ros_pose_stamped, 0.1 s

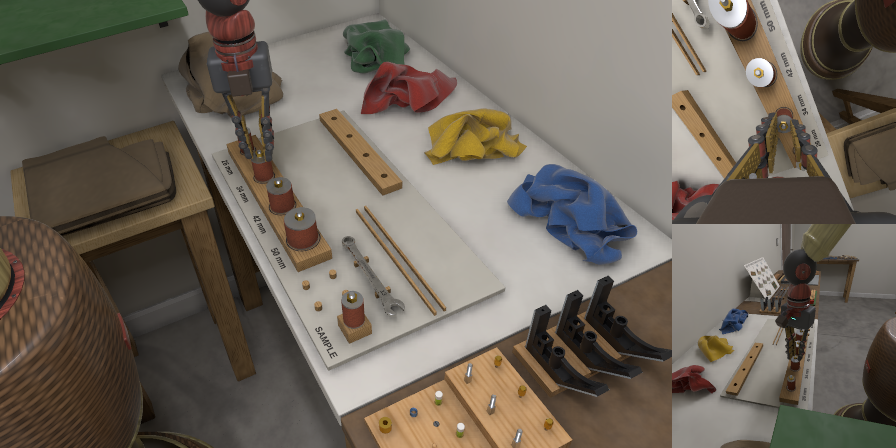R 509 147 104, 1 0 -100, -93 37 -1, 21. Base. Camera 310 -681 705, 27 67 -69, 90 -43 -7
pose: {position: {x: 0.5091, y: 0.1472, z: 0.1037}, orientation: {x: -0.563, y: 0.827, z: -0.002, w: 0.004}}
gripper: {position: 0.0205}
base: {forward: 0.0000, left: 0.0000, turn_left: 0.000}

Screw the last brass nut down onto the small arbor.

pose: {position: {x: 0.5093, y: 0.1477, z: 0.1042}, orientation: {x: -0.746, y: 0.666, z: -0.002, w: 0.003}}
